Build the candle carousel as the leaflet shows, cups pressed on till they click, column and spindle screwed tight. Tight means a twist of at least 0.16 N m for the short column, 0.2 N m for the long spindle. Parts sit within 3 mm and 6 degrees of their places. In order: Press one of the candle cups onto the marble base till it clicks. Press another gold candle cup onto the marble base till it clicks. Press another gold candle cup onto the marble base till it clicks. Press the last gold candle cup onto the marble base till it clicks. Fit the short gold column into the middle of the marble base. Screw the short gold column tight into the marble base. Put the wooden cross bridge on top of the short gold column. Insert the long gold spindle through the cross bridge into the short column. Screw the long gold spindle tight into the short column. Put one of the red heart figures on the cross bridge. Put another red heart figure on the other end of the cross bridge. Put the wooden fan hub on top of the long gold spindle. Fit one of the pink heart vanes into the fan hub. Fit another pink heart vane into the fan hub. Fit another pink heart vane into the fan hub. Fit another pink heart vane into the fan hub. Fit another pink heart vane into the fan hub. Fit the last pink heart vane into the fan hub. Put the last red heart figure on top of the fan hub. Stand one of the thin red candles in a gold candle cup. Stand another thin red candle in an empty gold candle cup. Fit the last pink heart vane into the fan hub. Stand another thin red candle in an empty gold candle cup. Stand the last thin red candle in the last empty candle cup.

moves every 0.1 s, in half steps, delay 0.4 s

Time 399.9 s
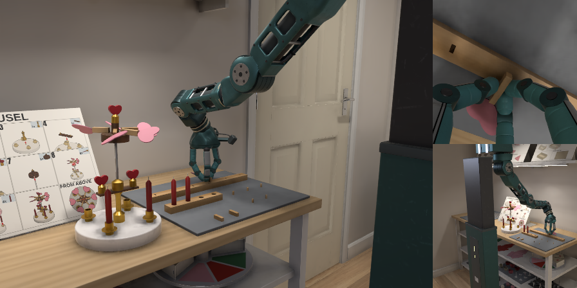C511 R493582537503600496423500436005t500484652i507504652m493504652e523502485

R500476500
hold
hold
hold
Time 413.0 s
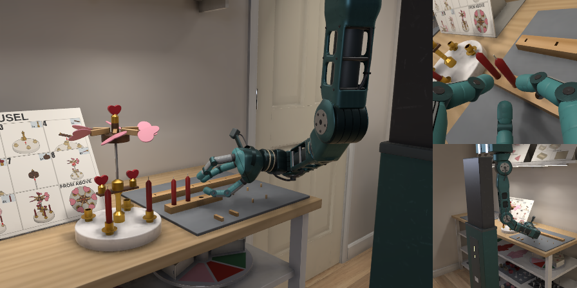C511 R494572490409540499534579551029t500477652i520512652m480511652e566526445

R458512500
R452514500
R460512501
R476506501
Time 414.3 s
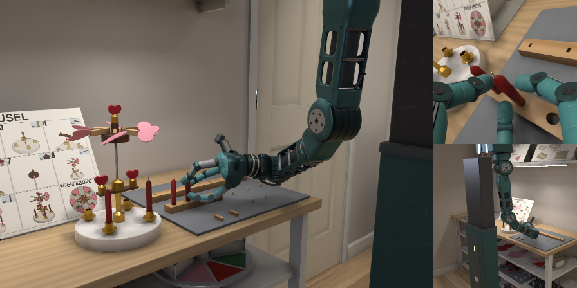C511 R484575489409541500535579550029t500477652i520512652m480511652e563526450

Rt500505500m504498500
Rt500501500i501500500m504498500
Rm504498500
Rm504497500
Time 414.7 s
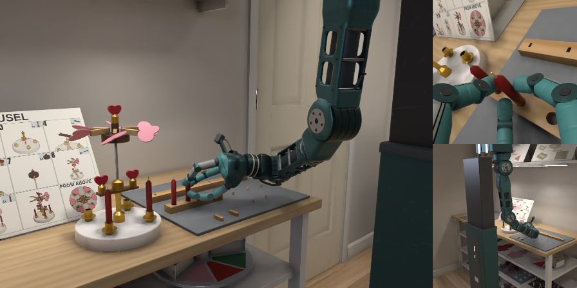C511 R484575489409541500535579550020t500483652i517510652m484509652e563526450

Rm505497500
Rt500503499i496498499m503498498
Rt500507497i492495496m507496495
Rt500509496i488493494m510494493
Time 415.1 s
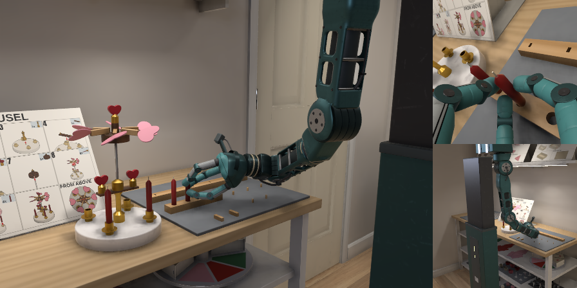C511 R484575489409541500535579550016t500485653i517510652m488507653e563526450

hold
R500498500
R500488500500498502500m508496495
R500474500
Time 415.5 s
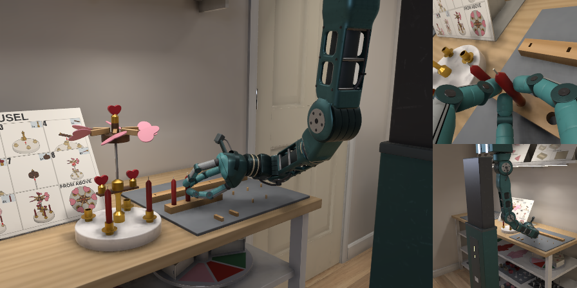C511 R484575489409541500535579550011t500488652i517510652m491505652e563526450

R500464500i488494495
R500464498m507496496
R500476498
Rm507497496
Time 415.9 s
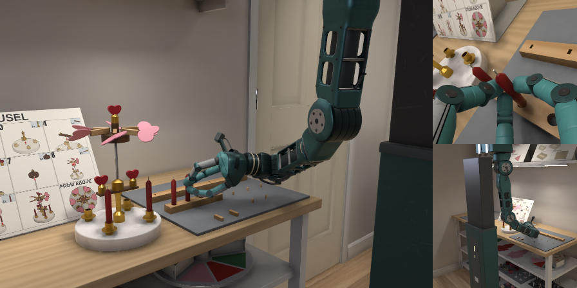C511 R484573489408540499534579550010t500489651i516509652m492505651e564526449

Rm507497496
Rm507497496
R498498502502500500500i488494494m507497496
R491482505507500505500
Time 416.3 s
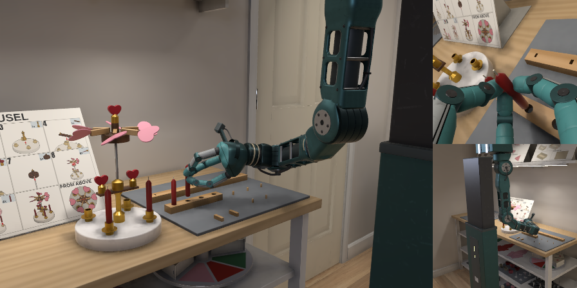C511 R484568489409540499534579550009t500489651i516509652m492505651e565526445

R481464506513496512500
R464448501518492519500i488494494m507497496
R448440493517488521500i488494494m507497496
R435454473504478513500i488494494m507498496
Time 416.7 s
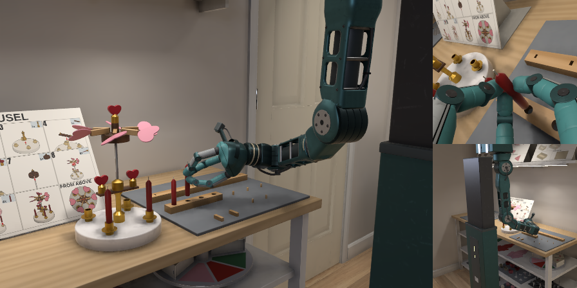C511 R484567489408540499534579551010t500489651i516509652m492505651e565526445

R428474452490468503500i488494494m507498496
R431502442485464490500i488494494m507498496
R443526446489466480500i488494494m508498496
R457534460499470480500i488494494m508498496
